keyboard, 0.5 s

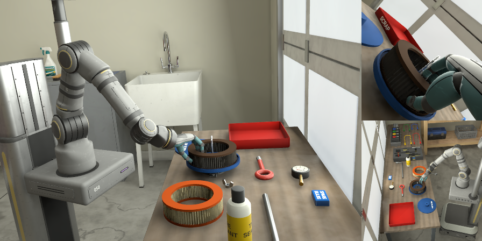R 10 426 1060, 35 92 20, 80 -40 45, 22, tips 13 20 104, 18 55 105, 3 56 106. Base. Camera 495, -2 27 96, 100 8 0

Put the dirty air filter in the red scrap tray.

> d4 r76 w5 x15 thumb 0 -2 1 middle 0 1 1
